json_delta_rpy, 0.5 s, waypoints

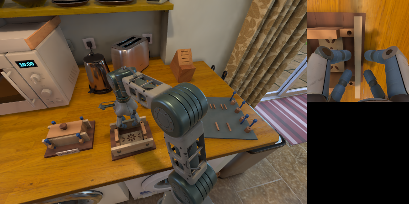R 353 459 76, 0 0 -100, 99 -12 0, 45, tips 0 -32 158, 32 0 157, 0 32 157, -32 0 157. Base. Head 21 45. Camera 16 193 624, 66 25 -71, 36 -93 0

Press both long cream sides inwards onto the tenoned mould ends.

{"arm": {"position": {"x": 0.2, "y": 0.4, "z": 28.0}, "thumb": {"thumb_x": 0.0, "thumb_y": 0.1, "thumb_z": 0.0}, "index": {"index_x": 0.1, "index_y": 0.0, "index_z": 0.0}, "middle": {"middle_x": 0.0, "middle_y": 0.1, "middle_z": -0.1}, "ring": {"ring_x": 0.1, "ring_y": 0.0, "ring_z": 0.0}}}
